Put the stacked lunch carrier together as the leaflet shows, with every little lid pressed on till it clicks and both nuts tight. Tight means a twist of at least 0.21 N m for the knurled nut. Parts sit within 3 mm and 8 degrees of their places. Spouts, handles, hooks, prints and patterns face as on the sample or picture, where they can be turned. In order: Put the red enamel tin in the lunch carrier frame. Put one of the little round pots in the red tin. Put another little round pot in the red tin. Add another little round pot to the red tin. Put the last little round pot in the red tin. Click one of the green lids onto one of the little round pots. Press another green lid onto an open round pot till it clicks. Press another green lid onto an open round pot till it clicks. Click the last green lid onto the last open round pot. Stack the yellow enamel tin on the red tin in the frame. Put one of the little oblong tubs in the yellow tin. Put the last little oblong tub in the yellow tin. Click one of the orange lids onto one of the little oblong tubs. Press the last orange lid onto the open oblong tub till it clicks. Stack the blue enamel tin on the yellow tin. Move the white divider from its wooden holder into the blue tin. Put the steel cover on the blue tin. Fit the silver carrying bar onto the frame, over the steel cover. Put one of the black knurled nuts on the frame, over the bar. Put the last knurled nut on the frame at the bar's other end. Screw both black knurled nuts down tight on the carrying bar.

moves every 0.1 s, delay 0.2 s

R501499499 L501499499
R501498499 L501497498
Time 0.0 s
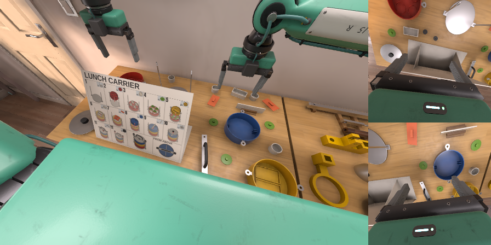C557 R547576335500600501597500475110e628524289 L444561359500600500597500475110e375493297

R500494499e500496501 L500494498e502494502
R500488498e500489501 L500488498e501488502
R500483498e500484501 L501483498e502483503
R501479498e500481500 L501478498e502480502
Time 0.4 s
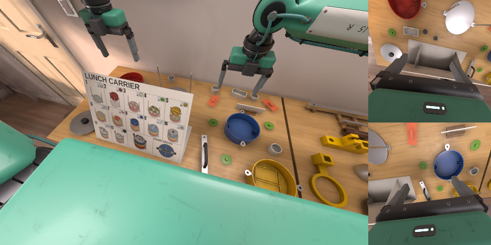C557 R547576335500600500597500475110e628524289 L444561359500600500597500475110e375494297

R501474499e499479500 L501474499e502478501
R501474499e499479500 L500474499e502478501
R500478499e499481501 L500477499e502479502
R500479499e500481501 L501479499e502479503
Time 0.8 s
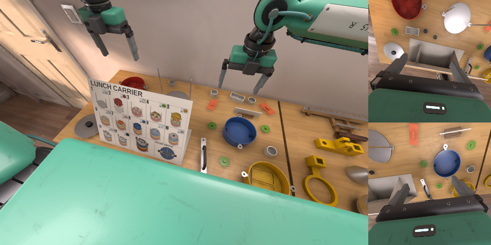C557 R547575335500600500597500475110e628524289 L444559359500600500597500475110e375494297

R501479498e500481501 L501479499e502479503
R501479498e500480500 L501478498e502479502
R501480498e500481501 L500479498e502480502
R500479499e499480501 L500479498e502479502
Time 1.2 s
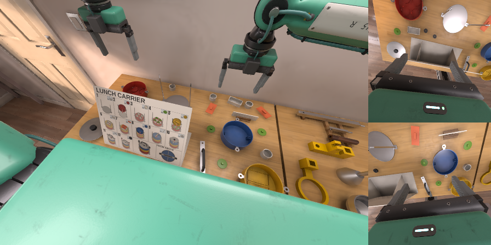C557 R547574335500600500597500475110e628524289 L444559359500600500597500475110e375494297

R500480499e500481501 L500480499e502480503
R500479499e500481501 L501479499e502480503
R501478498e500481501 L501478499e502479502
R501478498e500481501 L501478498e502479502
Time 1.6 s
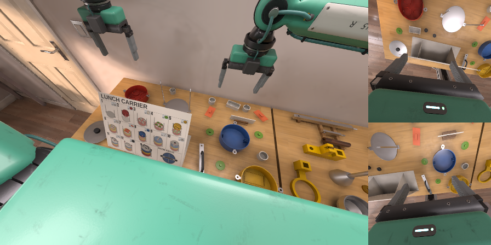C557 R547575335500600500597500475110e628524289 L444559359500600500597500475110e375494297

R501479498e500480501 L501478498e502479502
R501480499e500480501 L501479498e502479503
R500478499e500480501 L500478498e502479502
R500479499e500481501 L500479499e502479502
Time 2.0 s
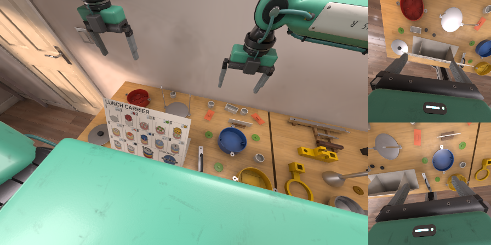C557 R547574335500600500597500475110e628524289 L444559359500600500597500475110e375494297

R500480498e500481501 L500480499e502480503
R501481498e500481501 L501480498e502480503
R501482498e500482501 L501482498e502480503
R501487499e500485501 L501486498e502483504
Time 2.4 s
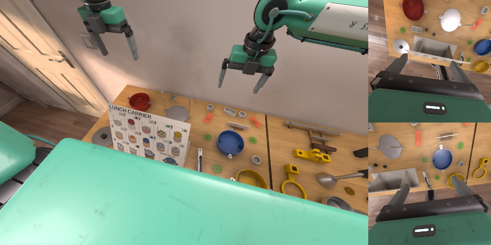C557 R547575335500600500597500475110e628524289 L444559359500600500597500475110e375494297

R501493499 L501493498e502490504
hold
hold
L500498499
